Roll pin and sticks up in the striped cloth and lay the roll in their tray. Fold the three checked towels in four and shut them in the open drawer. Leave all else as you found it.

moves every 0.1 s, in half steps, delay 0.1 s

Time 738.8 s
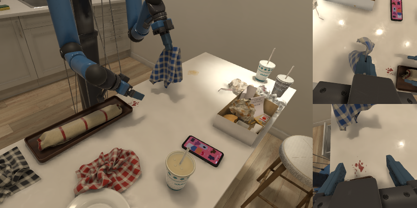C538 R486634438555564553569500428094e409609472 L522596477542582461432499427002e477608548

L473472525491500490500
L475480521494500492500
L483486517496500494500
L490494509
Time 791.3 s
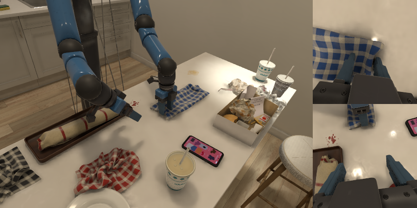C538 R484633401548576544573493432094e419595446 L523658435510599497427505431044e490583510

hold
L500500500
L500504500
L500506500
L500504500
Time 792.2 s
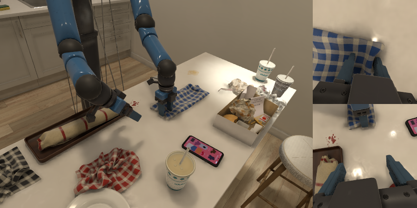C538 R484633401548576544573493432094e419595446 L523659435510599497427505431044e491582509

hold
hold
L500502502500500500504
L502504502
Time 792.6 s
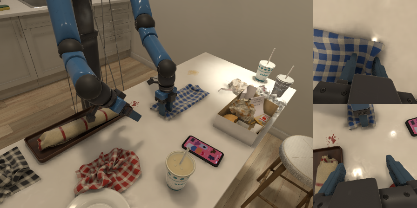C538 R484633401548576544573493432094e419595446 L523659434509600497427504431037e491582509

L502504502500500500492
L504506504
L504506506
L506506506
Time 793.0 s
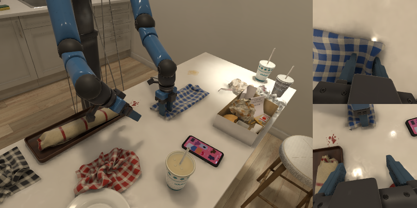C538 R484633401548576544573493432094e419595446 L524659435509600496427504432038e491581509

L504508506500498498492
L504508506
L504508506500500500492
L504508506
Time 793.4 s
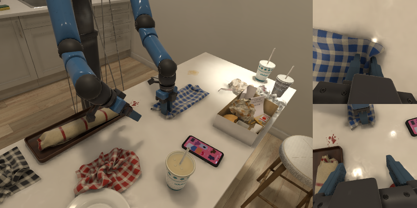C538 R484633401548576544573493432094e419595446 L525659436510599496428505431016e491583510

L502508506500500500493
hold
L502508506500500502496
L504508508
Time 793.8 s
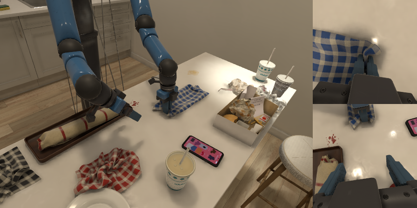C538 R484633401548576544573493432094e419595446 L525659436509599496428504431005e491583511

L504508508502500500497
L504508508
hold
L502510506500500500500
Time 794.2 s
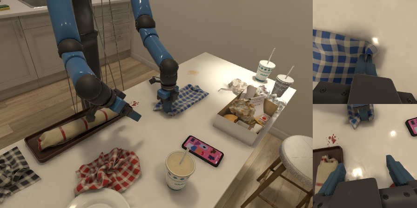C538 R484633401548576544573493432094e419595446 L526659437510599497428505431004e492583511

hold
hold
hold
L502500502
L502496506
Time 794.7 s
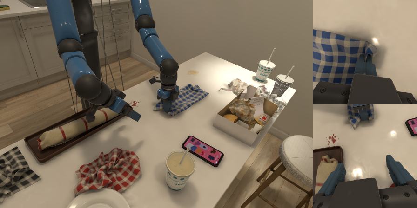C538 R484633401548576544573493432094e419595446 L526659437510599496428504431004e492584511

L502488506
L502478506
L502472504
L502472504
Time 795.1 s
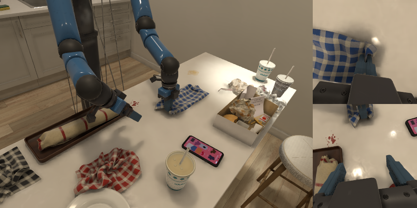C538 R484633401548576544573493432094e419595446 L527656438510599496428505431004e491586513

L502472504
L502474504
L502474502
L502474502
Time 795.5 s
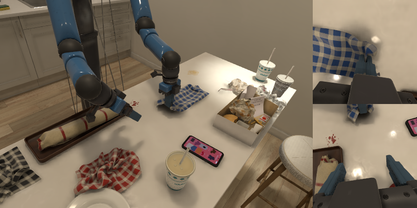C538 R484633401548576544573493432094e419595446 L527650439510599497428505431004e491587514

L502474504
L502474504
L502478502
L502484502
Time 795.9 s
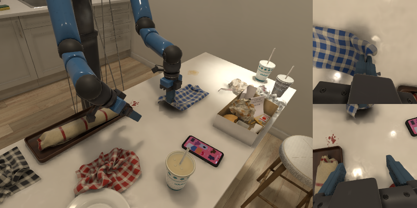C538 R484633401548576544573493432094e419595446 L528644439510599497428505431004e491587515

hold
hold
hold
hold
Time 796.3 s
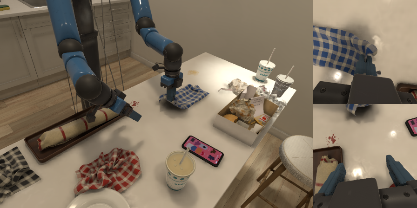C538 R484633401548576544573493432094e419595446 L528643439510599497428505431004e491587515

hold
R498494500498502500500 L504488508498504498500
R496486500496504498500 L511476513496506496500
R496478500496506496500 L517466523496508494500
R496472498494506496500 L524456529496512492500
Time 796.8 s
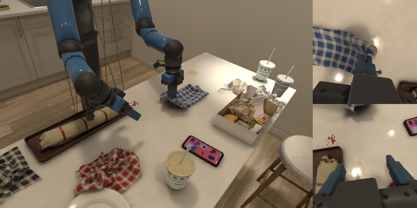C538 R483630401550577540571490430094e418596447 L530638442512599494425505434004e491590518

R494472498494506496500 L526452531494514492500
R494472498494506496500 L526452531494514492500
R496472496494508496500 L526454533494514492500
R496472496494508496500 L526454533496514492500
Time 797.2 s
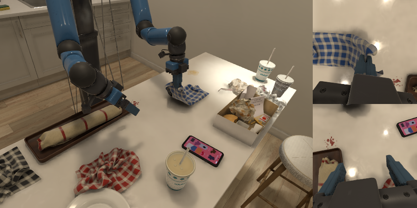C538 R482624400554577534567485427094e416598450 L536628449517598487419507442004e492594525

R494472496494506496500 L526454531496512492500
R494472496494506496500 L526456533494512492500
R494472496494508496500 L526456533494514492500
R494470498494508496500 L526456535495516490500
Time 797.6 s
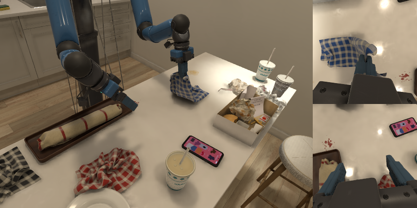C538 R481618399558577527562479424094e414600451 L542618456521596480414509450004e493597529

R496470498494506496500 L528454535497518486500
R496472496494506496500 L528454535497520484500
R494472496494506496500 L528454533499522484500
R494472496494506496500 L528456535501522482500
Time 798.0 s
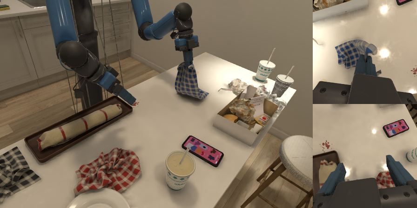C538 R480612398561577520558474423094e413600452 L548608464528592475409518464004e494599533

R494470496494508496500 L530454536499522482500
R494470496494508496500 L530454536499522482500
R496472496494508496500 L528456537499522482500
R496472496496508494500 L528458537499520482500
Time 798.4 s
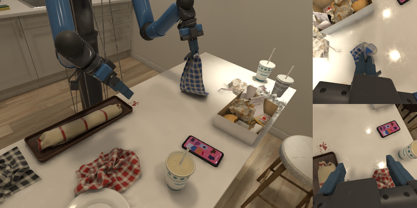C538 R479605397564576512552469421094e412601453 L554598472536588468407531479004e496600536

R494470496498508494500 L528460539499520482500
R494472496498508496500 L528462539501522482500
R496472496498508496500 L528464539501522482500
R494470496498510496500 L528466541501520482500
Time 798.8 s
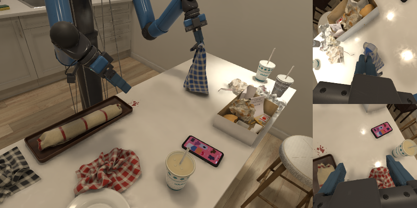C538 R478599396568573507546465418094e412601453 L561589480542582462410543494004e499600541

R494470496498510496500 L528470545505514484500
R494472496498510496500 L529472549509508483500
R494470496498508494500 L529472551509508483500
R494470494498508494500 L527474551509508485500
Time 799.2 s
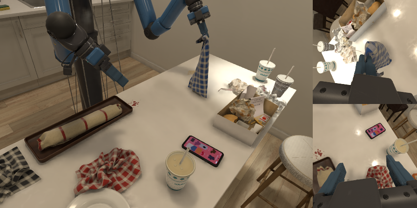C538 R476593396570571500538462416094e411601453 L567583491548579462416554505004e502600544

R494470494498510496500 L527476553511508485500
R494472496498510496500 L527478555511508483500
R496470496496508496500 L525480557509506483500
R496472496498508496500 L523480557509506485500
